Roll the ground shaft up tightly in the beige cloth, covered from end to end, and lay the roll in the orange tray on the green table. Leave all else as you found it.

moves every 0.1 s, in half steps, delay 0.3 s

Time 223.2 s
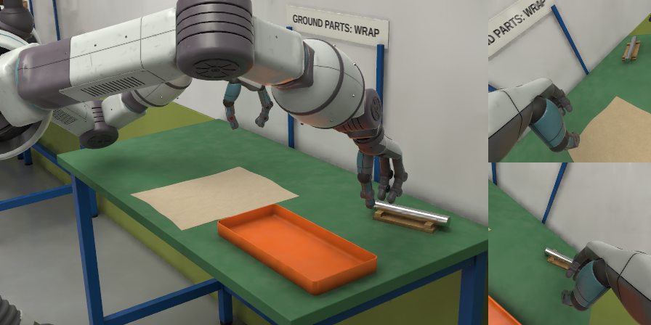C520 R571656623499600499571501570035t522531653i530586654m506586654e488552526 L497642724500600500404500472051t522478653i530406655m506406654e387652761

R559506567501486498500
R544504551501490498500e519570543
R529502534502494496500e512574518
R514502512e504544502
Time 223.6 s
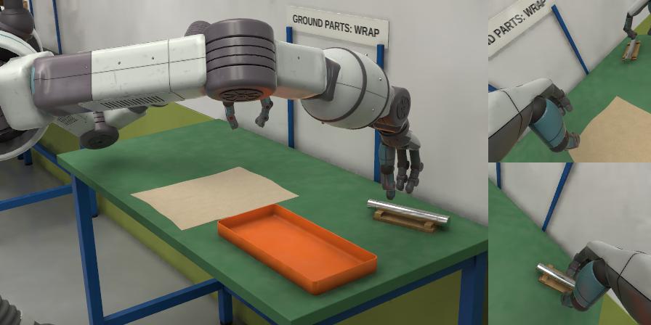C520 R584658639499600499563501578038t521529653i530587655m506587654e496565542 L497642725500600500404500472051t521478653i530406655m506406654e388652761

Re500516496
hold
hold
R500504500500500500500 L500504500
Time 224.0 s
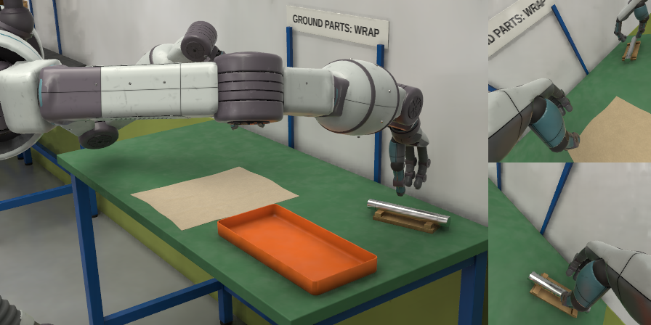C520 R588658644500600500561500580038t521529653i530587655m506587654e497575544 L497642725500600500404500472052t521478653i530406655m506406654e387652761

R500518500e503512503 L500516500e503522493
R500538500499500502500e506524502 L500534500e505548487
R498552499e506532502 L500548500e509564484
R502544501e506528500 L502546501e511562485
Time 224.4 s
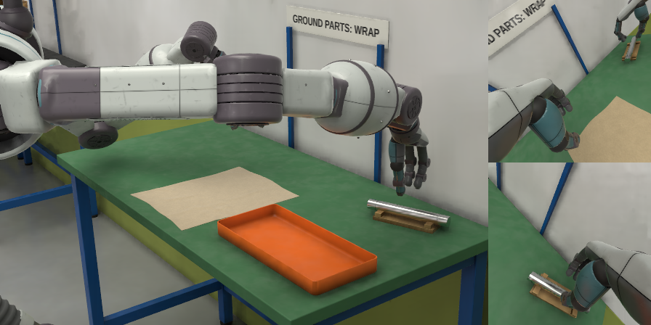C520 R588659644500600500561500580038t521529653i530587655m506587654e497576544 L497643725500600500404500472052t521478653i530406655m506406654e387653761

R502530501e504522500 L502534501e513554488
R500514500e503510499 L500518500e512538487
R498510506e503510503 L500502506
hold
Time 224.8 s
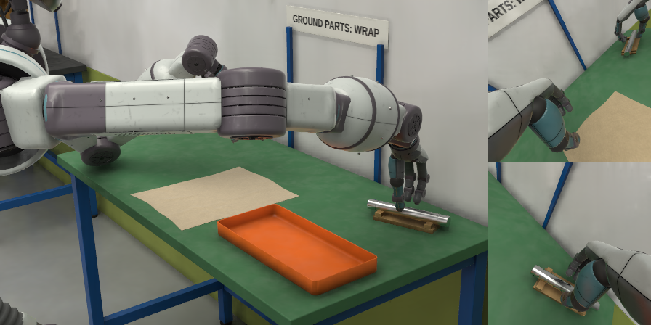C520 R588667643500600500561500580038t521529653i530587655m506587654e498581544 L497651725500600500404500471052t521478653i530406655m506406654e388664758

hold
hold
hold
Re501510498 Le497494507
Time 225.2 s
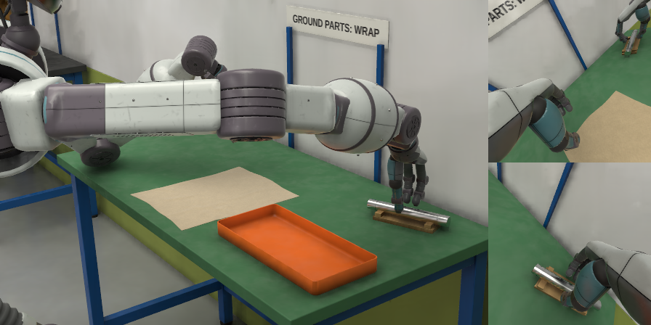C520 R588669643499600500561501580038t521529653i530587655m506587654e498582544 L497652725500600500404500472052t521478653i530406655m506406654e388664758

Le493484517
Le491478522
Le492478520
hold
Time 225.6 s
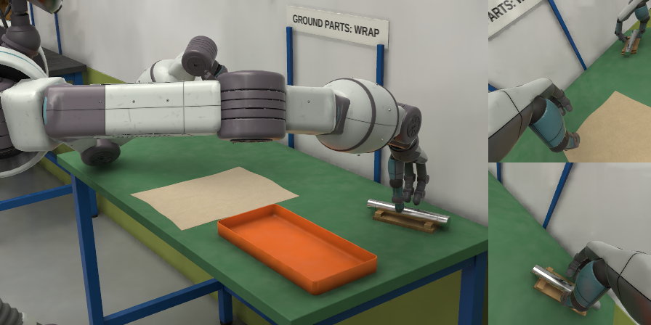C520 R588669644499600500561501580038t521529653i530587655m506587654e498583544 L497652725500600500404500472052t521478653i530406655m506406654e388663760

hold
hold
hold
R511508500503500497500 L500488500
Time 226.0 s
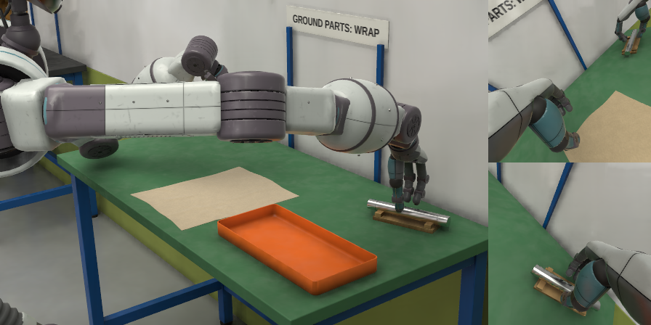C520 R588669644500600500561501580038t521529653i530587655m506587654e498583544 L497652725500600500404500472052t521478653i530406655m506406654e387660762

R519518501507500494500 L500474500
R515532500 L500466500
R506538500 L500466500
R502532501e501528503 L500468500
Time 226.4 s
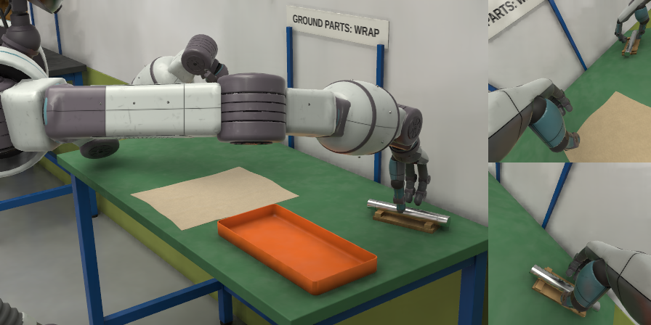C520 R590670644501600502560498580038t521529653i530587655m506587654e498585544 L497649725500600500404500472052t521478653i530406655m506406654e388659763

R500524500 L500474500
R499526497 L500486500
R500532500
Re501524498
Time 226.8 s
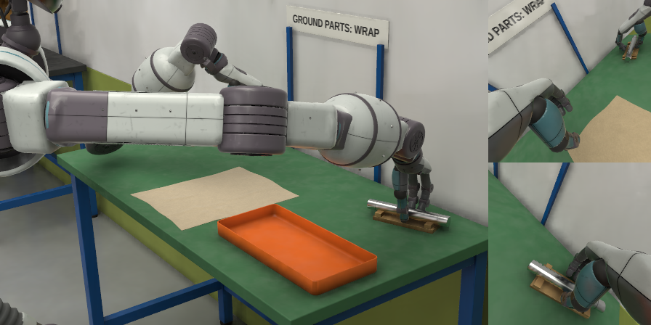C520 R591675644502600502561497580038t521529653i530587655m506587654e499590545 L497642725500600500404500472052t521478653i530406655m506406654e392656763

hold
R501532498
R501532498
hold
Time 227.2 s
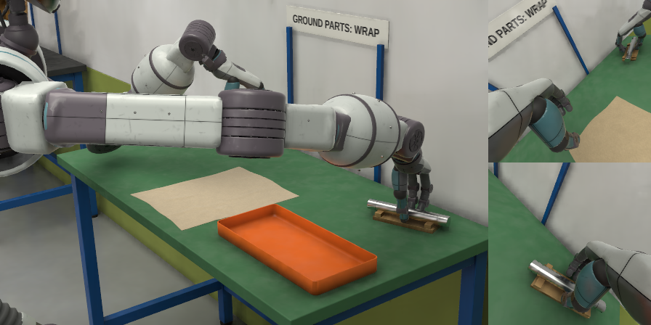C520 R590675644501600501561498580038t520529653i530587655m506587654e499591545 L496641725500600500404500472052t521478653i530406655m506406654e392656763

Rt502500501
L508504501
L510506502
L510506502
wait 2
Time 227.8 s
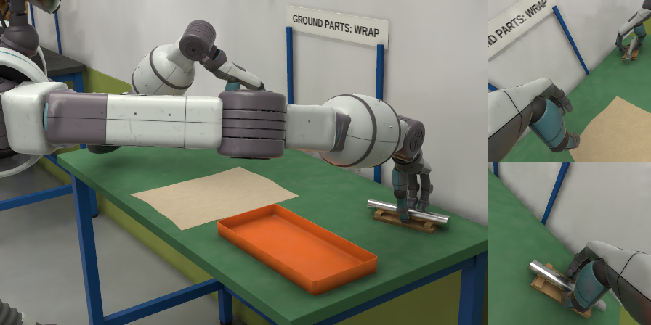C520 R590675644501600501561498580038t521529653i530587655m506587654e499591546 L497641725500600500404500472052t521478653i530406655m506406654e392656763

hold
R501516498t501499500i500496500m500497500
R499502497i500495500m500495500
R499498497i500494500
R496498494i500494500m500495500
Ri500494500m500495500
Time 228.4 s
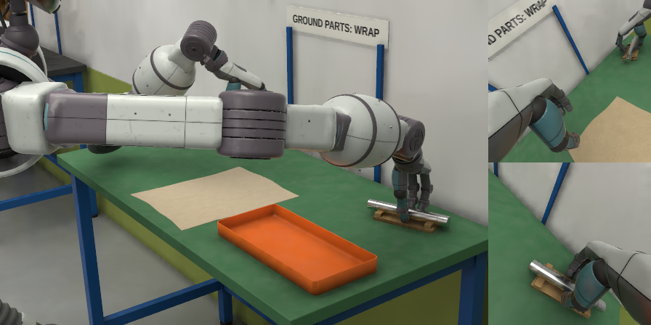C520 R590675644501600501560499580036t521529653i530585655m506586654e499590545 L497642725500600500404500472052t521478653i530406655m506406654e392656763

R497500497i500494500m500495500
Ri500494500m500495500
Ri500499500m500495500
Rt500501500i500498499m500499500
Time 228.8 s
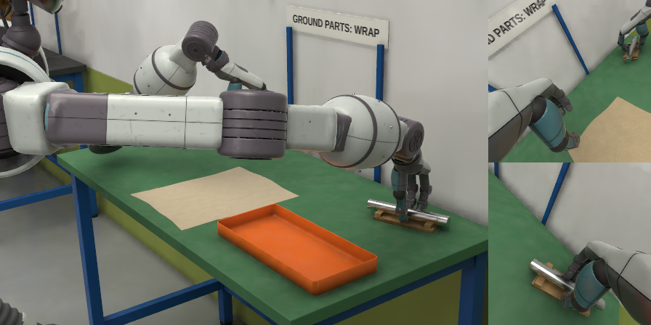C520 R590675643502600502560497580030t522528653i530578655m506579654e498590543 L498642725500600500404500472052t521478653i530406655m506406654e392656763

Rt500510499i500493498m500498499
Rt502522495i500485495m500494497
Rt503533489i499477491m500490495
Rt503533488i499476490m501489495
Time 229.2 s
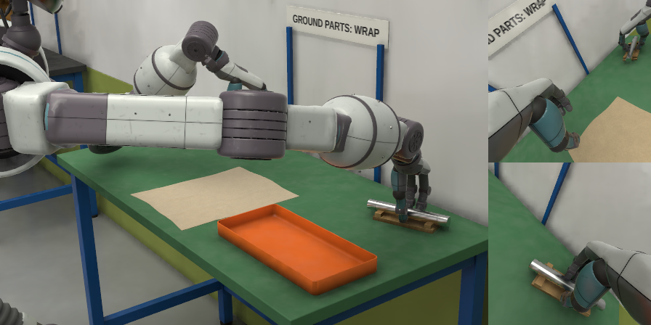C520 R590675643502600502560497580027t522529653i530576655m506576655e498590543 L498642725500600500404500472052t521478653i530406655m506406654e392656763

Rt503534488i499474489m501488495
hold
hold
Rt505534488
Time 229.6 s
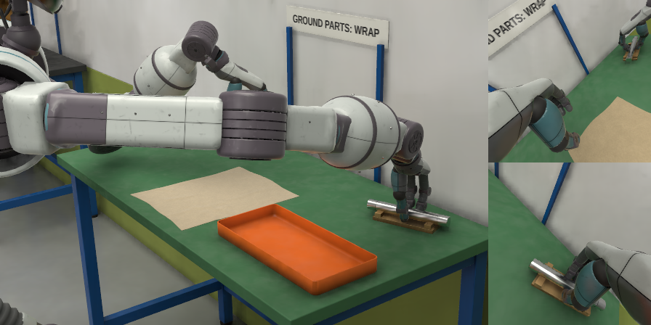C520 R590675643502600502560497580019t522535652i529574654m506575654e498590543 L498642725500600500404500472052t521478653i530406655m506406654e392656763

hold
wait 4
R500480500
R500460500
R500440500
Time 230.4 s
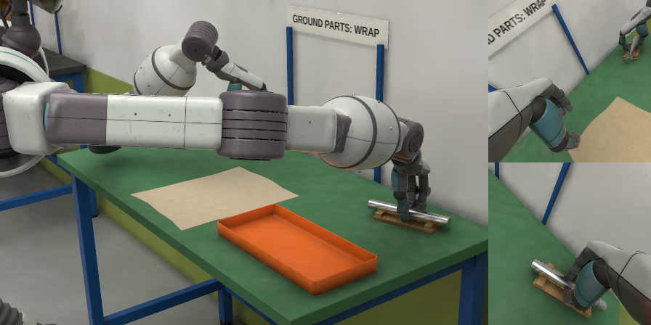C520 R590675643502600502560497580019t520534653i525573654m506574654e498590543 L498642725500600500404500472052t521478653i530406655m506406654e392656763

R498428499
R498436499
R499452502
R499478502
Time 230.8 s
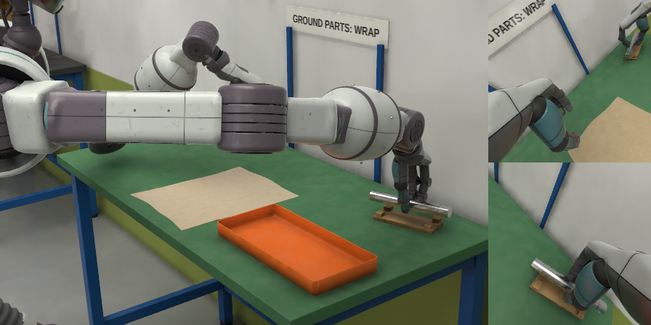C520 R590666643502600503561497579019t520534653i525573654m506573653e498585541 L498642725500600500404500472052t521478653i530406655m506406654e392656763

hold
R500494500t504535487i504474489m500491496
hold
hold
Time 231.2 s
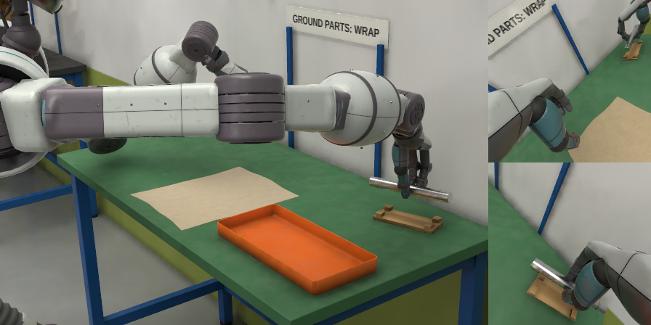C520 R590660643502600502561497580019t520534653i525573654m506573653e497582541 L498642725500600500404500472052t521478653i530406655m506406654e392656763

Ri497478490m500488495
hold
R498492499
Rt505535487i500476490m501489495
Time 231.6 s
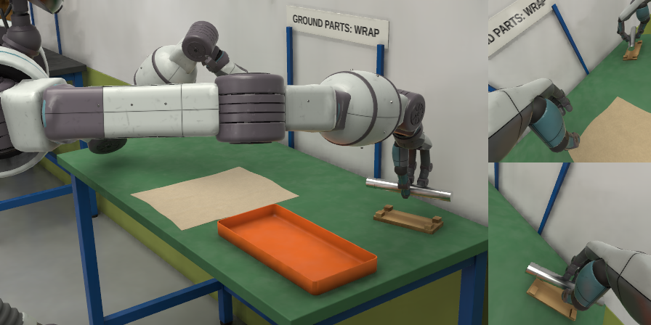C520 R590660643502600503561497580019t521534653i532572654m506575654e497582541 L498642725500600500404500472052t521478653i530406655m506406654e392656763

hold
hold
hold
B497500503
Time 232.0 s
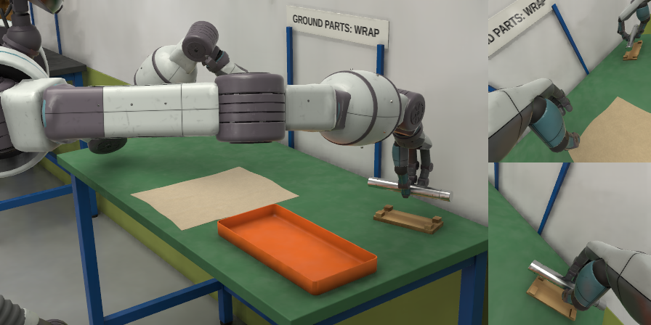C520 R590660643502600503561497580019t521534653i528573654m505574654e497582541 L498642725500600500404500472052t521478653i530406655m506406654e392656763

B488501512
B474501525
B461501538
B450501548
B442501555
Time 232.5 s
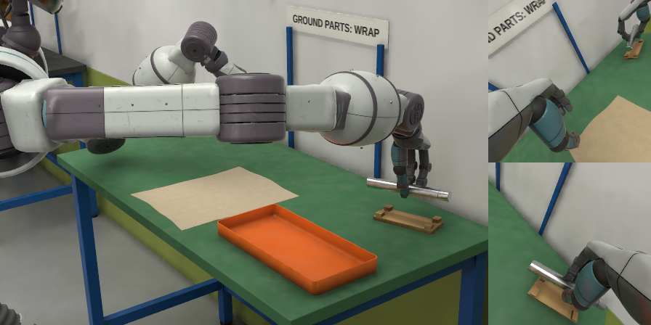C520 R587661647501600503559497581019t520534653i528573655m505574654e495582545 L494643728499600500405499469052t521478653i530406655m506406654e382656763

B437501560
B437500561
B439500559
B444500555
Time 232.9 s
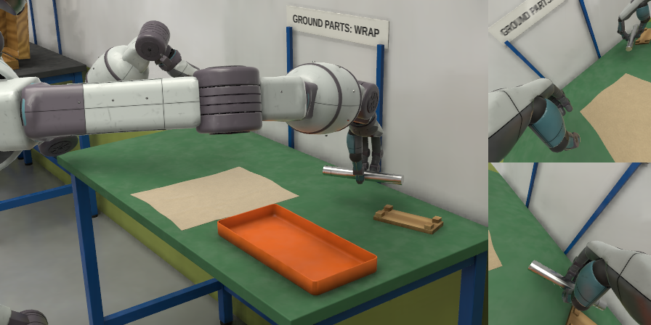C520 R558660676501600503546497589019t521534653i528573655m505574654e482582562 L453642742500600499410500456052t521478653i530406655m506406654e336656760

R501496498 B452501547
B462501537
B475501525
B489500512
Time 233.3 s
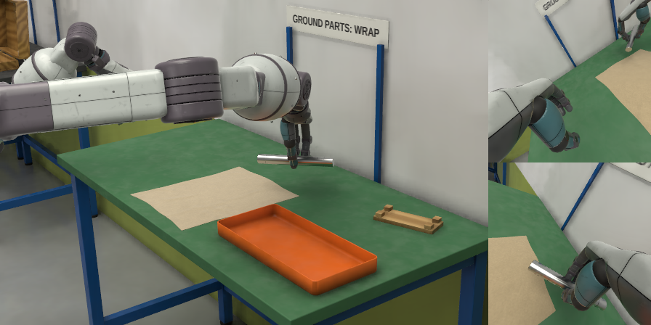C520 R519659704501600503530497595019t521534653i528573655m505574654e465582578 L405642750500600499419500441052t521478653i530406655m506406654e289656749

hold
hold
hold
hold
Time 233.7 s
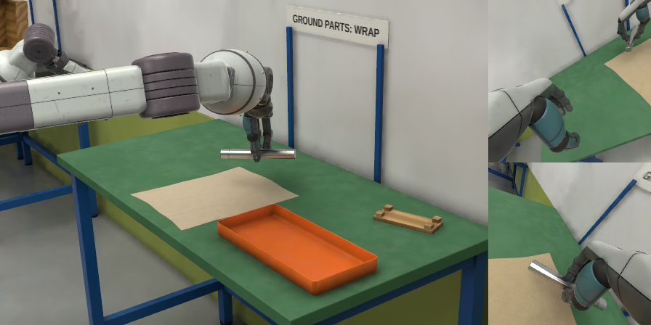C520 R504659712502600503524497597019t521534653i528573655m505574654e461582581 L387642751501600500423500436052t521478653i530406655m506406654e276656744

hold
hold
Ri501475489m501490496
hold
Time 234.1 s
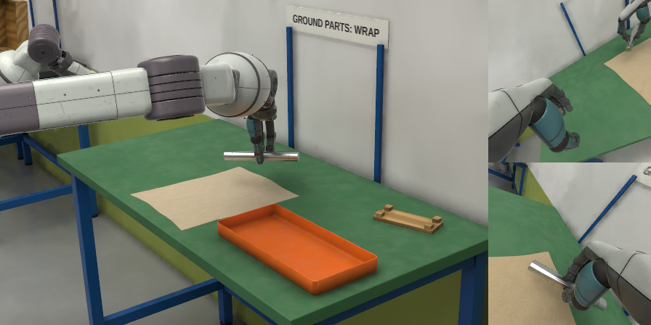C520 R506660712501600503524497597019t521534653i528573655m505574654e461582581 L389642752500600500423500436052t521478653i530406655m506406654e277656745

hold
R480492490500512500500i494480491m501488494 L520502499
R465494479498526499500 L544506499500502500500
R455496473497534501500 L572510497500506500500
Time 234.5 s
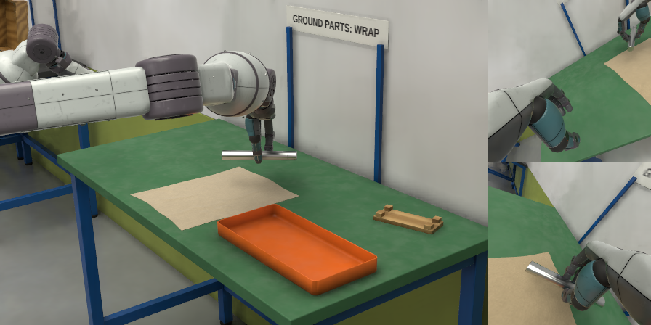C520 R506660712501600503524497597019t521534653i536571654m506575655e461582581 L389642751500600500423500436052t521478653i530406655m506406654e277656744

R452496469497536501500t506535487i496477490 L591512499501506498500
R451496471497538501500e496462477 L604516499501506498500
R451496471497538501500e500486474 L608516499503506499500
R451496471499538502500e501494481 L611516498503506499500
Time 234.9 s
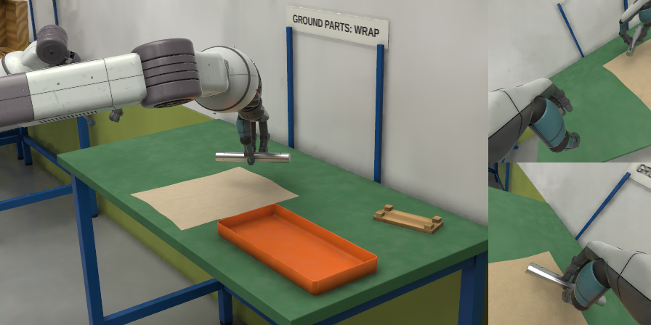C520 R498660708501600502542498591019t520534653i532572655m506575654e460569577 L400644751500600499421499438052t521478653i530406655m506406654e289656743

R452494474499538502500 L611516498501506498500
R452494474497538501500 L608516499501506498500
R452502474497536501500 L607518498502506496500
R460508477498532499500 L602516499502506496500
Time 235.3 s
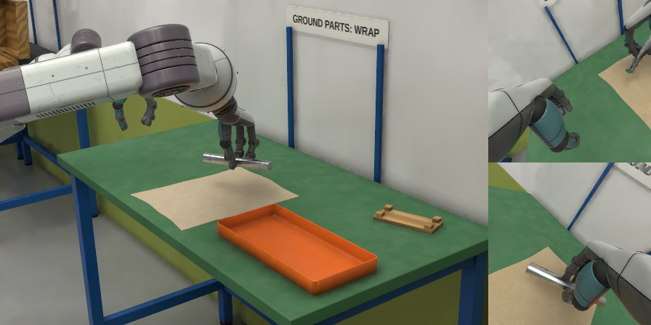C520 R488660702500600502566498575019t520534653i533572655m506575654e460567572 L424648752499600499419499442052t521478653i530406655m506406654e308654740

R469518481497526501500 L595514500503506497500
R479536489497514501500t507535487m500488495 L574510500
R489550495 L548506498502502496500
R494550498 L522502498
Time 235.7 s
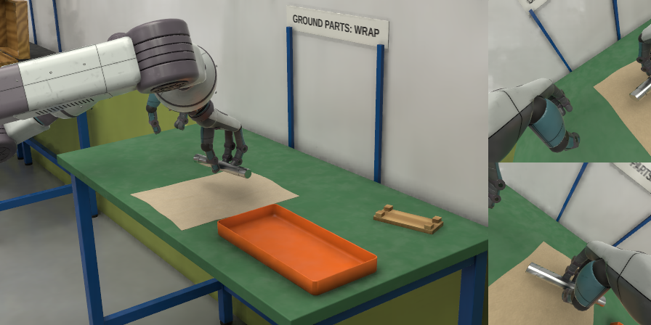C520 R479662697501600501582499557019t521534653i533572655m506575654e460566573 L446652752499600499416498445052t521478653i530406655m506406654e325650735

R498538499
R496526498e503522503
R498516499
R500506500t508535487i496476489 L500500500
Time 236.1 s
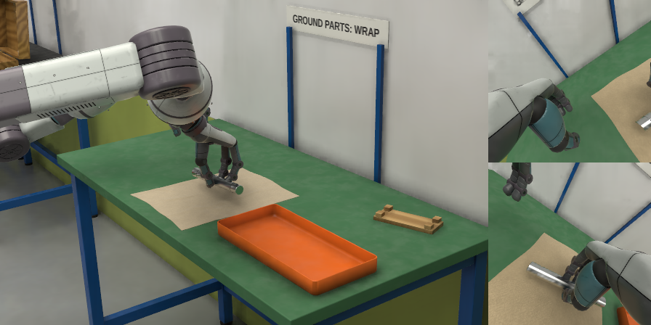C520 R477673696500600500585500553019t521534653i533572655m505575654e460571576 L455653751500600500415499447052t521478653i530406655m506406654e330649733

hold
hold
hold
L498498499
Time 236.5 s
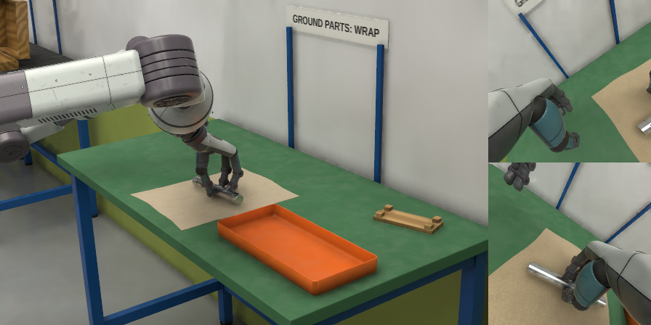C520 R477677696500600500584500554019t522534653i532572655m505574654e461573576 L455653752500600500415500447052t521478653i530406655m506406654e330650733

hold
L498498499
L494496498
L494494498
hold
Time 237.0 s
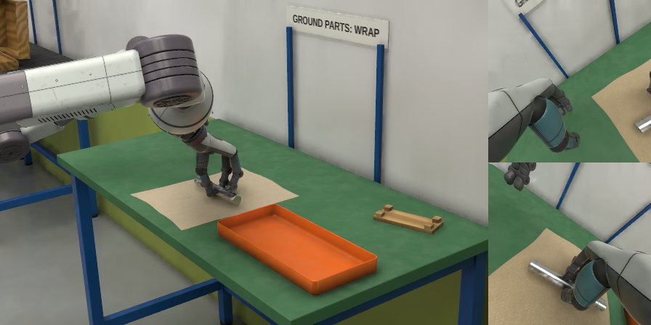C520 R477677696500600500584500554019t523534653i532573655m505573654e461573576 L455653752500600500415500447052t521478653i530406655m506406654e330650733

hold
hold
R498498499t503520495i498486495m501495498
Rt500502500i500499500m500499500 L499498497
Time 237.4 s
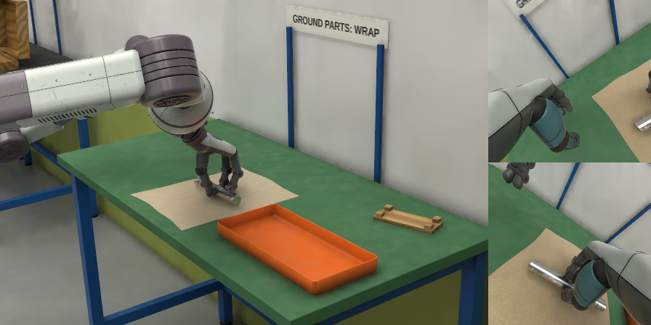C520 R477677696500600500584500554019t523534653i532573655m505573654e461573576 L454652751500600500415500447052t521478653i530406655m506406654e329650733

Rt500499500i500501500m500501500
R500492500
Rt500501499i500500499m500501499
Rt500500499i500501500m500501500
Rt500496500i500504500m500505500
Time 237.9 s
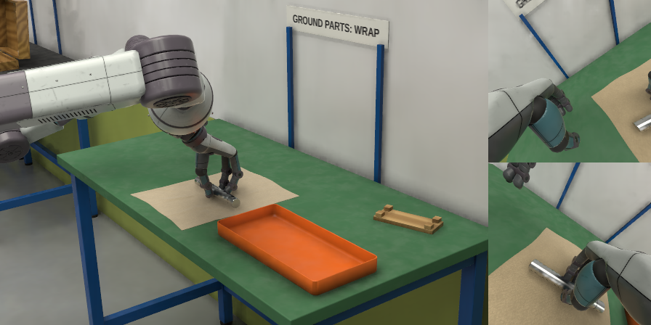C520 R477677696500600500584500554023t522531653i532574655m505574655e461573576 L454652751500600500415500447052t521478653i530406655m506406654e330650733

Rt500493500i500512499m500510500
Rt499491500i499514499m500513500
Rt499491500i499513500m500513500
Ri499509500m500510500
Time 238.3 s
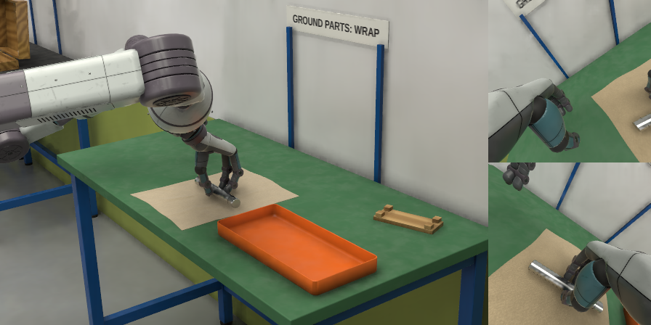C520 R477677696500600500584500554027t522530653i532577655m505578654e461573576 L454652751500600500415500447052t521478653i530406655m506406654e330650733

hold
Rt500500501
Rt500502500
Rt500502500
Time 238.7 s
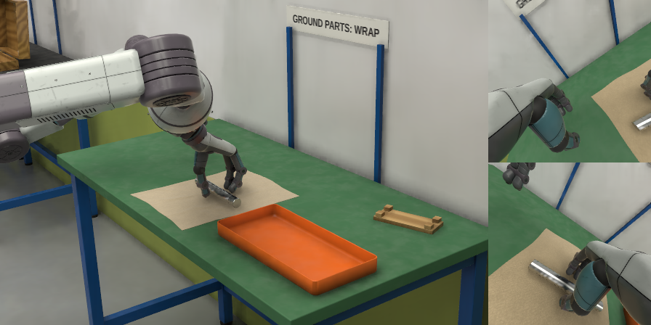C520 R477677695500600500584500554052t521520653i530593654m505593654e461573576 L454652751500600500415500447052t521478653i530406655m506406654e330650733

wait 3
R500492500 L506504496
R500474500 L520510489e511494494
R505454498 L535518482
R517440496 L547522476
R537448489 L549528470
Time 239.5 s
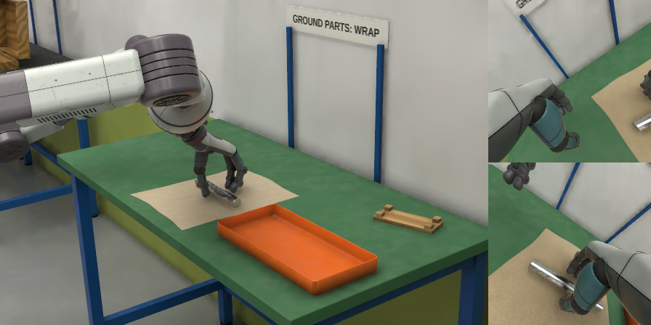C520 R477676695500600500584500554052t521521653i530594654m505594654e460572576 L455653751500600500415500447052t521478653i530406655m506406654e331649733

R569470481 L553526470
R590492474e504510469 L553526472
R599500474 L553528470
R597502475 L553526472
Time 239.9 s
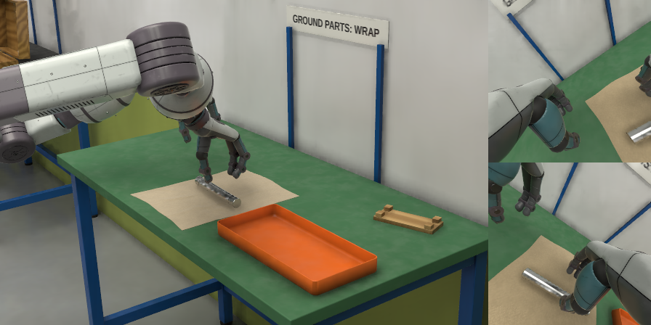C520 R483664694500600500584500554052t521521653i530594654m505594654e460566571 L465658745500600500415500447052t521478653i530406655m506406654e338649727

R588502476 L551526471
R573500480 L546524473
R553498487 L537520478
R532498491 L524512488
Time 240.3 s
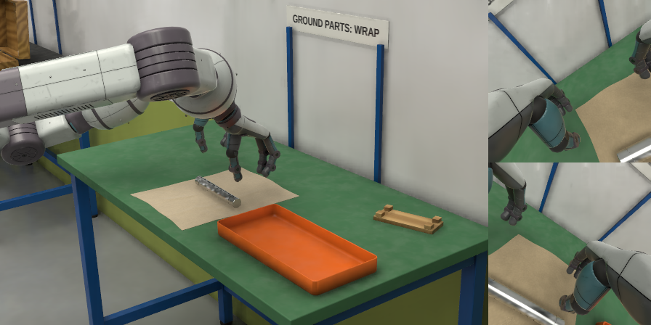C520 R503665688500600500584500554052t521521653i530594654m505594654e461569568 L476664739500600500415500447052t521478653i530406655m506406654e347647721

R512498496 L511504494
hold
hold
hold
